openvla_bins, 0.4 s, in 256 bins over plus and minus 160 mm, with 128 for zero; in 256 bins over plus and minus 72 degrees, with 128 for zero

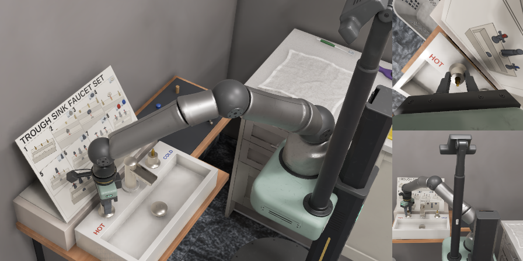R -263 217 1578, -7 72 69, -34 -67 66, 33. Camera 1382, 7 -72 -69

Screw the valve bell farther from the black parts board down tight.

128 128 128 131 100 101 116
